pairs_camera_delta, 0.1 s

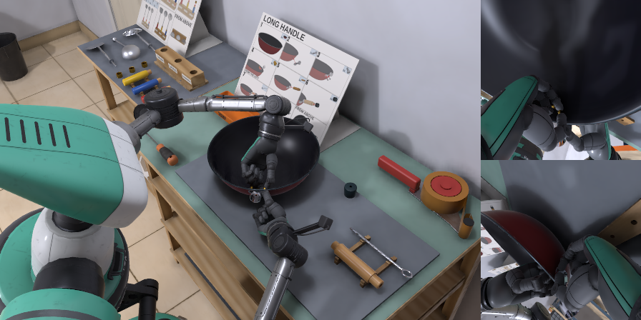R 60 83 1180, -41 -78 48, 19 44 88, 0, tips 19 36 107, 20 55 109, 6 45 63, -10 43 56, -22 42 51. L 60 81 1179, 0 91 -42, 46 -37 -81, 0, tips 18 -35 106, 19 -56 108, 6 -44 74, -10 -40 66, -22 -39 59. Base. Camera 952, -8 -73 -68

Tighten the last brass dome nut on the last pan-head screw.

R: position x=+0 y=+0 z=+0 rotation rx=+0.0 ry=+0.0 rz=-0.1 grip=+1 thumb thumb_x=+1 thumb_y=+8 thumb_z=-4 index index_x=+1 index_y=-8 index_z=-5 middle middle_x=+0 middle_y=+0 middle_z=+1 ring ring_x=+0 ring_y=+0 ring_z=+0 little little_x=+0 little_y=+0 little_z=+0 | L: position x=+1 y=+1 z=+1 rotation rx=+0.2 ry=+19.0 rz=-8.9 thumb thumb_x=+0 thumb_y=-2 thumb_z=-1 index index_x=+0 index_y=+3 index_z=-1 middle middle_x=+0 middle_y=+0 middle_z=+0 ring ring_x=+0 ring_y=-1 ring_z=-1 little little_x=+0 little_y=+0 little_z=+0 | base forward=+0 left=+0 turn_left=+0.0
